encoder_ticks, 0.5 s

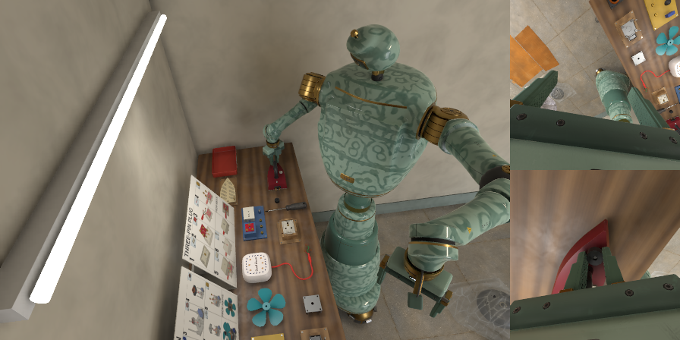R joints -56 19 33 113 64 -82 -78, 33 -477 909, 0 -1 -100, -98 18 0, 24. L joints 105 42 -95 62 139 -122 62, 548 364 1314, 0 0 -100, 0 -100 0, 110. Torso joints 536. Base. Camera 969 378 2037, -50 -54 -68, -66 74 -11
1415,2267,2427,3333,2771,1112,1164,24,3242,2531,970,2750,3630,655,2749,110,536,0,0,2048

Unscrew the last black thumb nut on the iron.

1442,2231,2453,3334,2774,1064,1346,36,3242,2532,970,2751,3630,655,2750,110,536,0,0,2048
